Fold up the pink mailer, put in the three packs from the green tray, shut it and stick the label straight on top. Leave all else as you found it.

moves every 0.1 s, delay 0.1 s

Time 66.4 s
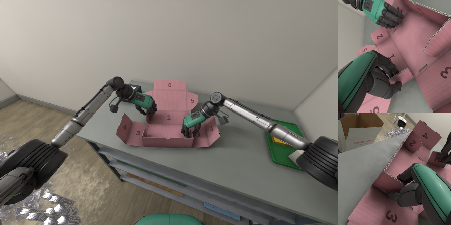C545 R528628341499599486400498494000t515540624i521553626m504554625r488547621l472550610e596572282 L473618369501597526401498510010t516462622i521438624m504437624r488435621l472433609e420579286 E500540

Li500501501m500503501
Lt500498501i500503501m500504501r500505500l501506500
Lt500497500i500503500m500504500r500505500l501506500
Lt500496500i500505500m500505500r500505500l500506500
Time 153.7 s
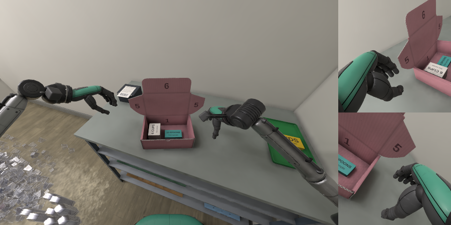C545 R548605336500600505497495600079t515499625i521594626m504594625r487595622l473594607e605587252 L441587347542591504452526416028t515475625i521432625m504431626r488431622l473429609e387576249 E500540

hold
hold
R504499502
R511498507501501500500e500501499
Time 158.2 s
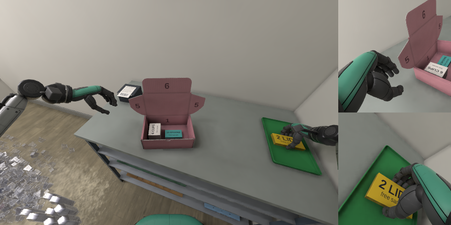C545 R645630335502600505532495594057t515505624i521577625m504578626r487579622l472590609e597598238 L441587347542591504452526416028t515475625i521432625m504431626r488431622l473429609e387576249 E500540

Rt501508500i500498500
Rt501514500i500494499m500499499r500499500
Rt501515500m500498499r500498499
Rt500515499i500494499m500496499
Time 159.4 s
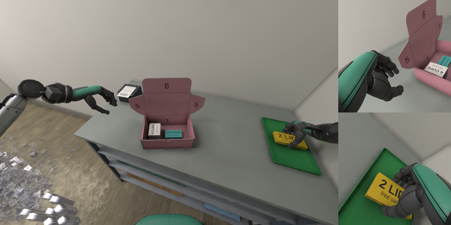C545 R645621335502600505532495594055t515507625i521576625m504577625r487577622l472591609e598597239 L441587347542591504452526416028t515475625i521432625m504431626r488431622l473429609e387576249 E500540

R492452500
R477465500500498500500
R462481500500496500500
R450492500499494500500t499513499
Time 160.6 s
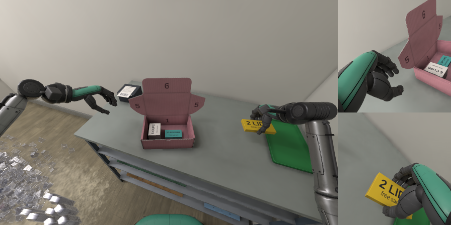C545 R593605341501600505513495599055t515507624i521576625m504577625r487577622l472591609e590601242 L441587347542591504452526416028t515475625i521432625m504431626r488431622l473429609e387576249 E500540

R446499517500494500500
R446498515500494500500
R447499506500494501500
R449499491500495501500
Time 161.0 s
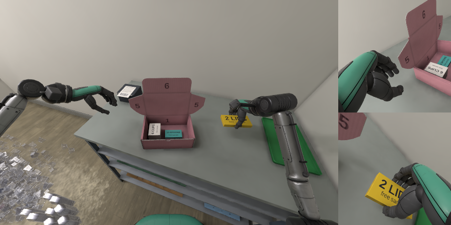C545 R572605347501600505505495600055t515507624i521576625m504577625r487577622l472591609e584602250 L441587347542591504452526416028t515475625i521432625m504431626r488431622l473429609e387576249 E500540

R451499478501495500500
R452499471500495500500
R451499475500496501500
R450500484500497501500
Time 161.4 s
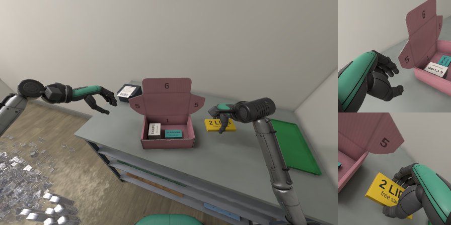C545 R554605339500600505499495600055t515507624i521576625m504577625r487577622l472591609e580604247 L441587347542591504452526416028t515475625i521432625m504431626r488431622l473429609e387576249 E500540

R448500495
R446501504e480499520
R445501509499499500500e485495528
R445502511e490491533
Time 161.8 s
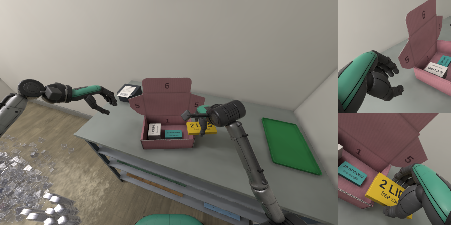C545 R530605338500600505497495600055t515507624i521576625m504577625r487577622l472591609e571605253 L441587347542591504452526416028t515475625i521432625m504431626r488431622l473429609e387576249 E500540

R445502511e490488535
R445502511e491485537
R457501508e493485530
R478501504e498492516
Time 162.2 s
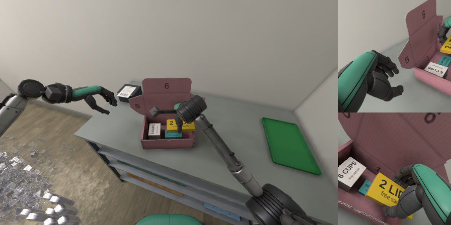C545 R509606343500600505497495600055t515507624i521576625m504577625r487577622l472591609e567600267 L441587347542591504452526416028t515475625i521432625m504431626r488431622l473429609e387576249 E500540

hold
hold
hold
hold
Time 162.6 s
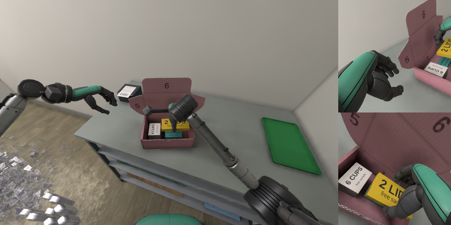C545 R508606343500600505497495600055t515507624i521576625m504577625r487577622l472591609e567599268 L441587347542591504452526416028t515475625i521432625m504431626r488431622l473429609e387576249 E500540

hold
R503516504
R507532507
R506541506
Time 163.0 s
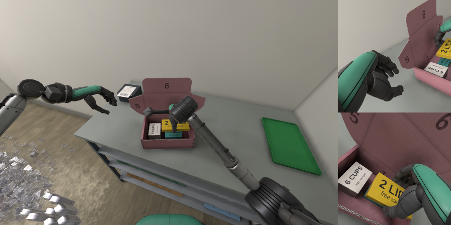C545 R509612344500600505497495600055t515507624i521576625m504577625r487577622l472591609e569600266 L441587347542591504452526416028t515475625i521432625m504431626r488431622l473429609e387576249 E500540

R503536503
R500528500
R499520499
R496512499
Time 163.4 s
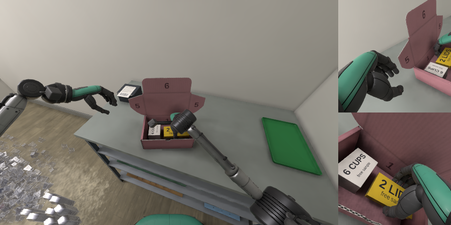C545 R509624345500600505497495600055t515507624i521576625m504577625r487577622l472591609e570602261 L441587347542591504452526416028t515475625i521432625m504431626r488431622l473429609e387576249 E500540

R494509499
R494504500
hold
hold
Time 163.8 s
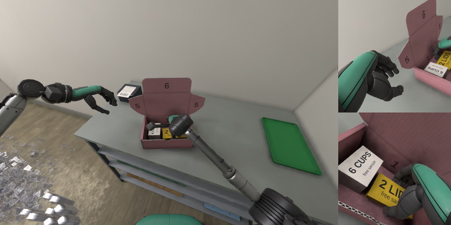C545 R508626345500600505497495600055t514507624i521576625m504577625r487577622l472591609e569602261 L441587347542591504452526416028t515475625i521432625m504431626r488431622l473429609e387576249 E500540

hold
Rt500507500i500497500m500498500r500499500
Rt501500500i500499500m500499500r500499500
Rt500499500i500501500m500501500r500501500l500501500
Rt500499500i500502500m500502500r500502500l500502499
Rt500499500i500503500m500503500r500503500l500503499
Rt500498500i500503500m500503500r500504500l500504499
Rt500493500i500511500m500511500r500512500l499507497
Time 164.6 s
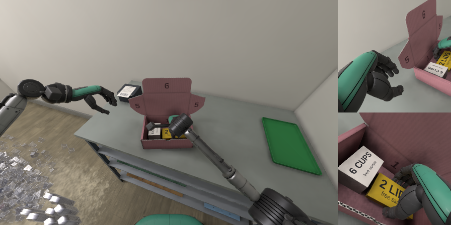C545 R508626345500600505497495600061t515504624i521580625m504580625r487580622l473592608e569602261 L441587347542591504452526416028t515475625i521432625m504431626r488431622l473429609e387576249 E500540

Rt500495500
Rt500498500i500508500l500503499
Rt500503500l500501500
Rt500504500l500499500
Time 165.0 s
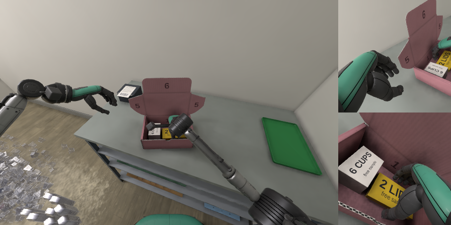C545 R508626345500600505497495600074t515500624i521590625m504590625r487591622l473595607e569602261 L441587347542591504452526416028t515475625i521432625m504431626r488431622l473429609e387576249 E500540

Rl500498501
hold
R500499500
hold
hold
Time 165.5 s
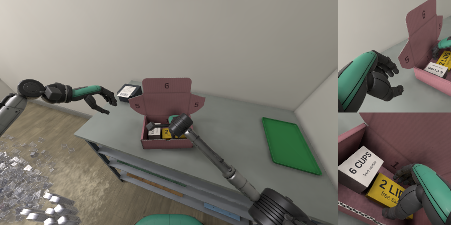C545 R508626345500600505497495600072t515503624i521590625m504590625r487591622l473593608e569602261 L441587347542591504452526416028t515475625i521432625m504431626r488431622l473429609e387576249 E500540

R500489500
R500470500
R500454498e497492515
R500450494e503487521
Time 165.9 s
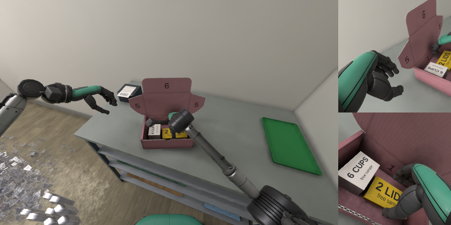C545 R507616345499600505497495600072t515503624i521590625m504590625r487591622l473593608e568601264 L441587347542591504452526416028t515475625i521432625m504431626r488431622l473429609e387576249 E500540

R501461493e508486520
R501480496e506491513
hold
hold
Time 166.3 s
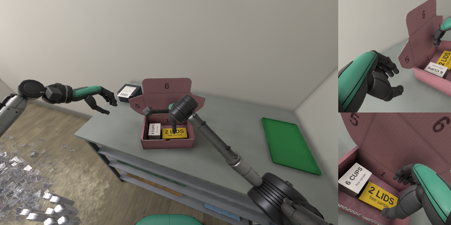C545 R508606343500600505497495600072t515503624i521590625m504590625r487591622l473593608e570597270 L441587347542591504452526416028t515475625i521432625m504431626r488431622l473429609e387576249 E500540

hold
R501477499505498500500t500504500i500497500m500497500r500497500l500498501
R503455498510495501500t500509500i500491500m500492500r500492500l500492501
R504442498512493501500t500513500i500488500m500488500r500488500l500488501 L501500499
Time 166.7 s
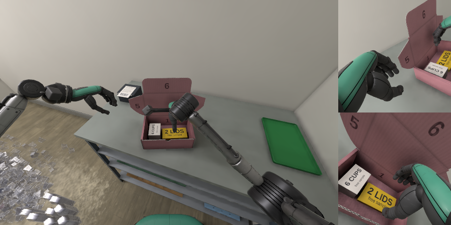C545 R508598343499599511494489599065t515506624i521587625m504587626r487588622l473590609e571596271 L441587347542591504452526416028t515475625i521432625m504431626r488431622l473429609e387576249 E500540

R503446499511494501500t500512500i500488500m500488500r500488500l500488500 L504501497499503501500
R501453503509496501500t500511500i500488500m500488500r500488500l500489500 L511503492498510502500
R499461507507497501500t500510500i500495500m500494500r500493500l500495500 L517504487497516502500
R499466509506497501500t500503500i500495500m500494500r500495500l500495500 L520506485496519503500
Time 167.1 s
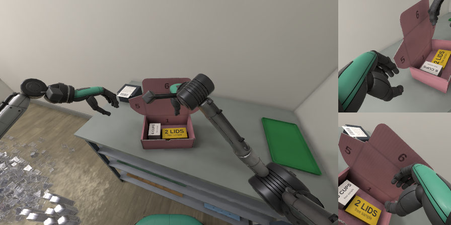C545 R509580344497597523488477596039t515519624i521573625m504574626r487575622l473576609e572593275 L444588345541591499445524420028t515475625i521432625m504431626r488431622l473429609e388576250 E500540

R499467508506497501500t500502500i500497500r500496500l500496500 L522506484495520503500
R499467508506498501500i500499500m500499500e498486516 L522506483495520503500
R499466508505498501500t501505499i500497499m500498499 L522506483495520503500
R498467508505498501500t501500500i500499500m500499500 L522506483496520503500
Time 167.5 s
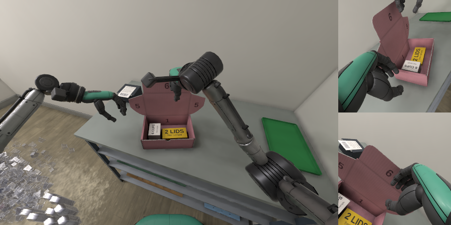C545 R508565348495595532485468593032t515523624i521570625m504570625r487570622l473572609e570586283 L453591337533592481422515439028t515475625i521432625m504431626r488431622l473429609e391577259 E500540

R498468508506498501500t500503500i500497500m500498500r500498500l500498500e500484514 L521506485497519503500
R499478507505498501500t500500501i500500501e504486510 L518507489503516505500
R501488507t500501500 L516509494510512506500
R501496506501499500500t500506499i500497499m500497499 L514511496515509507500
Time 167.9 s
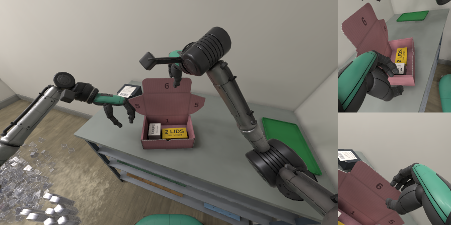C545 R508556351493593537483462591029t515524625i521569626m504568625r487568622l473570609e570581287 L460594332522595478409511459028t515475625i521432625m504431626r488431622l473429609e395578263 E500540

R501497506501499500500t500502500i500498500m500499500 L513512497517508507500
R500498506501499500500i500499500 L512512498518508507500
R501498507501499500500 L512511499518508506500
R501498507 L512511499517508507500
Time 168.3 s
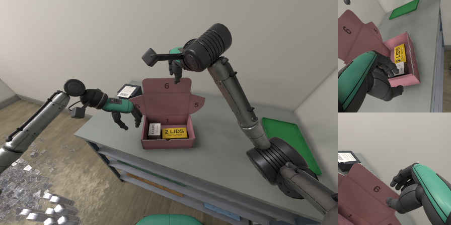C545 R508555353493592538481462590025t515527624i521567626m504567625r487568622l473570609e570581288 L464599332512599497405510471028t515475625i521432625m504431626r488431622l473429609e395579262 E500540

R501498507501499501500 L512513498517508507500
R500498506501499501500 L512513498518508507500
R501499506501499500500 L512513498518509507500
R501498506501499500500 L512512498517509507500
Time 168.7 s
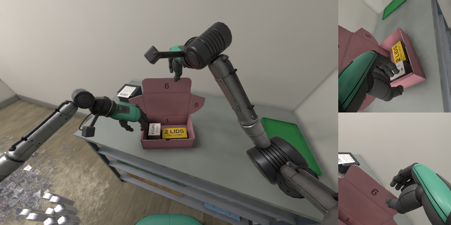C545 R508554356491592539480460590026t515526624i521567626m504567625r487568622l473570609e570580288 L469604332503598520402506484028t515475625i521432625m504431626r488431622l473429609e395581259 E500540

R501498506 L511512498516508506500
R500499504 L507508499511505504500
hold
hold
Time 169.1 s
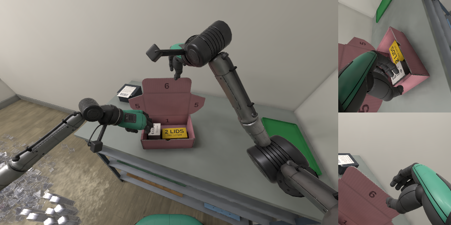C545 R508554358491592539480460589026t515526624i521567626m504567625r487568622l473570609e570580288 L472608333499593538400501494028t515475625i521432625m504431626r488431622l473429609e394582256 E500540

hold
R499512504t500503500i500498500m500499500r500497500l500497500 L499510504t500496499i500501500m500501500r500503500l500503500
R498524508t501511497i500494498m500497499 L499519509t501490498i500504499m500503499
R498528509t500503500i500498500m500499500 L500522509t500496499i500501500m500501500
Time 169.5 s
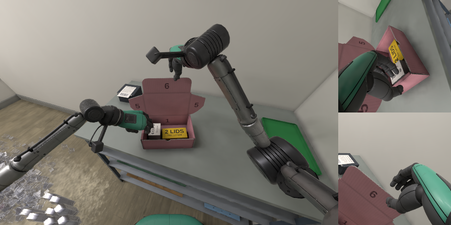C545 R508558360491592539480460589021t515529624i521565625m504566625r487566622l473568609e571582287 L472612334499593537400501494024t515471624i521433625m504432625r488433622l473431609e395583256 E500540

R498521508t501510497i500494498m500497499 L500516507t501492498i500504499m500502499
R499511505t499496501i500501501m500499500 L500509503t500504501i500500501m500501501
R499504501t500503500i500499500 Lt500498500i500501500m500501500
Rt499494502i500503501m500500501 Lt500494498i500503499m500502499
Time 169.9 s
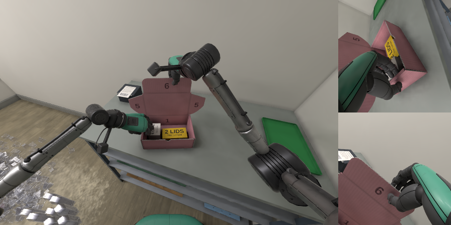C545 R507564362491592539480460589014t516534623i521562625m504564625r487565622l473567609e571584285 L472616336499593537400501494018t516468624i521435625m504434625r488434622l473432609e396584256 E500540

Rt500499501i500499501m500498501r500497500l500497500 Lt500500501i500502500m500503500r500503500l500503500
Rt499502500i500496500m500496500r500495500l500495500 Lt499499501i500503500m500504500r500505500l500505500
Rt500504500i500495500m500495500r500495500l500495500 Li500502501r500505500l500505500
Rt500504500i500494500m500494500r500495500l500495500 Lt500497500i500504500m500505500r500505500l500505500
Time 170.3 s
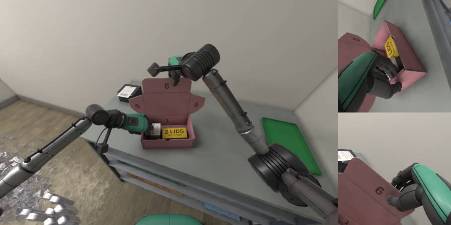C545 R507564362491592539480460589011t515534624i521560625m504561625r487561622l473563609e571584285 L472616336499593537400501494013t515466624i521438625m504438625r488438622l473436609e396584256 E500540

Rt500503500i500495500m500495500r500495500l500495500 Lt500496500i500504500m500505500r500505500l500505500
Rt500504500i500494500m500494500r500495500l500495500 Lt500496500i500505500m500505500r500505500l500505500
Rt500504500i500494500m500494500r500494500l500495500 Lt500498500i500504500m500501500r500505500l500505500
Rt500504500i500497500m500495500r500494500l500495500 Lt500499500i500501500m500501500r500505500l500505500
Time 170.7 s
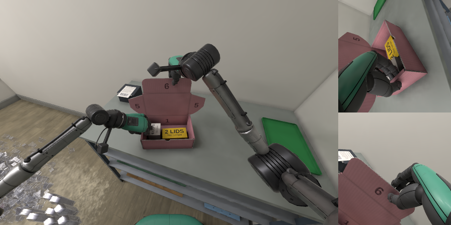C545 R507564362491592539480460589003t515537624i521556626m504555626r487556622l473558609e571584285 L472616336499593537400501494008t515464625i521442626m504441626r488443622l473441609e396584256 E500540

Rt500507498i499494498m500499499r500494500l500494500 Lt502485494i499507497m500504498r500502499l500503500
Rt502522491i499487494m501497497 Lt504470487i499514494m500509496r500505498
Rt504534481i498480489m501493494 Lt506461478i499520490m501512494r501507497
Rt505535479i498478488m501491494 Lt505463480i499519491r501506497
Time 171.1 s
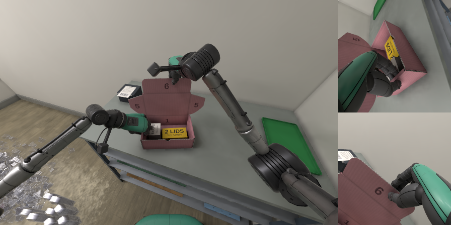C545 R507564362491592539480460589000t516540624i521554626m504552624r487550622l473552609e571584285 L472616336499593538400501494004t515462624i521443625m504442625r487444622l473445609e396584256 E500540

R501499499502500500500t504535480i497476488m501490495r502493496l501497499 Li500520491l500501500
R501501495508500502500t504533481r502492496 L500501500
R502503490514500504500 L500503500r501505498
R502505486518500505500r501494497 L500504500m500512494
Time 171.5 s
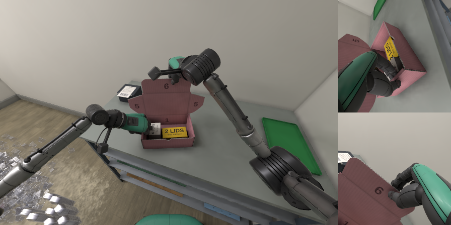C545 R507564361490589545480454586000t516541623i522554626m506552624r488549622l473551609e573585283 L472616336499593538400501494004t515461624i518443625m505442625r487445621l473446609e396584256 E500540

R502506485519500505500 L500505500
R501508484519501505500
R501510484518501505500 L500505500
R501512484518501505500
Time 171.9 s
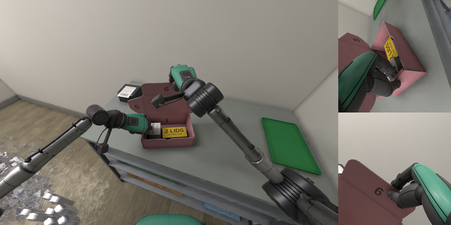C545 R507566356485573566484432572000t516541623i522554626m506552624r488549622l473551610e579593272 L472616337499592538400501494004t514461624i518443625m504442625r488445621l473446609e396584257 E500540

R501514485518500505500
R501517486517500505500t503534481m499491496l502496498e509515460
R501520488514500504500 L500505500
R500522492511501504500
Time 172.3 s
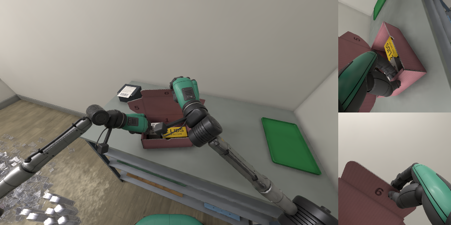C545 R508569349481552583487415551000t516541623i522554626m505552625r488550622l473552609e585601254 L472616337499592539400501494004t514461624i518443625m504442625r488445621l473446609e396584257 E500540

R500524496508501503500
R500525498506500503500r501493496l502498499
R500525499504500502500
R500525499502500502500i498478489l500501500 Li502521490
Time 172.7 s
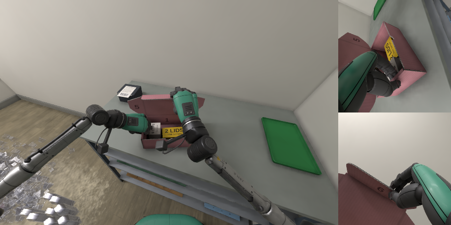C545 R508575347480543588489410542000t515540623i522552625m505552624r488550621l474549608e584604245 L472616337499592538400501494004t514461624i518443625m504442625r488445621l473446609e396584257 E500540

R500524500502500502500i498479489m500492496r501494497l498502501
R500524503502500502500t505536479i498480490r501495498
R500526506502500502500e496502492
R500528510501500502500t506537479m500489495r501495498l500499500
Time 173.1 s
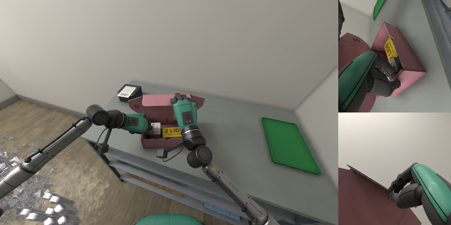C545 R508581346480535592491406534000t515539624i521553625m505554624r488552622l473551609e581606238 L472616337499592539400501494004t514461624i517443625m504442625r488445621l473446609e397584257 E500540

R499529512500499502500
R499525511498499501500
Rr501493497
Li503522490
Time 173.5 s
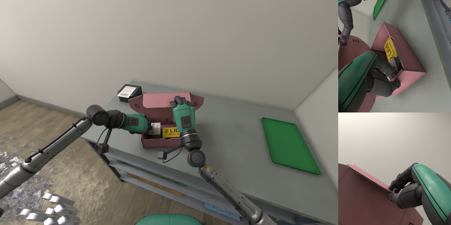C545 R508584349480529594491404528003t515537624i521554626m503558625r487555623l473550609e581606239 L472616337499592539400501494004t514461624i517443625m504442625r488445621l473446609e396584257 E500540

hold
hold
R501502500489500500500 Li500520491r500504498
R501489496484500499500e499501497
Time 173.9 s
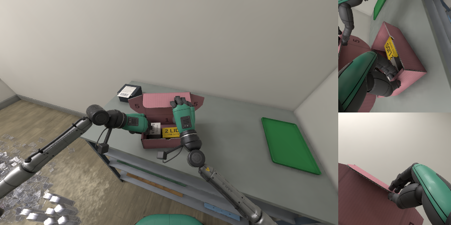C545 R508584348481531593491405530003t515538624i521554626m503558625r487555622l473550609e580606238 L472616337499592539400502494004t515461624i521443625m504442625r488445621l473446609e396584257 E500540

R502479496480500499500e505497511
R501477499478500497500i498476488 Lt504464480i495517492
R500479503477500496500 L499502499
R499481505479499495500t503527487i498482492m501491496r500496498 L499500499t503472487i497512495m500509496r501503499
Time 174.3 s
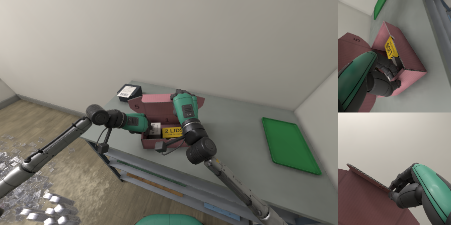C545 R508575346482554582489416553000t516541623i521554626m503554625r488552622l473550609e582604246 L472616337499592538400502494004t514461624i520443625m504442625r487444621l473446609e396584256 E500540

R499488504486499496500t501509497i499494498m501498499r500499500 L500499500t502490497i502506498m500504499r501502500
Rt499499500i498501500m500502500r500502500 Lt501501500i505501500m501500500r501500500l500499500
Rt498499500i495502500m500504501r500504501l500502500 Lt500502500i502500500m500499500r500498500l500498500
Rt498498499i499502499m499503500r500504500l500503500 Lt500502500i502499500m500498500r499497500l500497500
